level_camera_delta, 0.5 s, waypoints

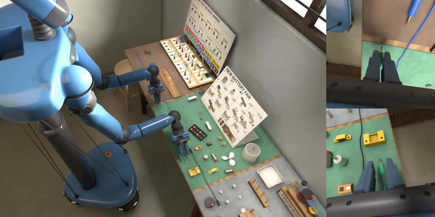R 130 1285 653, 28 67 -69, -93 2 -36, 25. L -31 1288 1051, 12 96 -26, 92 0 39, 10. Base. Camera 1339, 0 80 61, 100 0 0

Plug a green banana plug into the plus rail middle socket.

R499503501495497501500 L501499498490500496490
